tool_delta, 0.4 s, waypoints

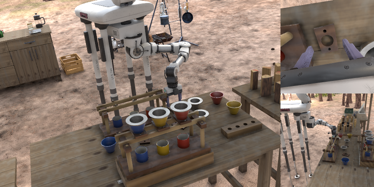R 108 957 1727, 1 100 -1, 90 0 44, 80. Base. Camera 1010, -5 45 89, 99 12 0

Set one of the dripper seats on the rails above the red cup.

R500500534500501500500 B500500500
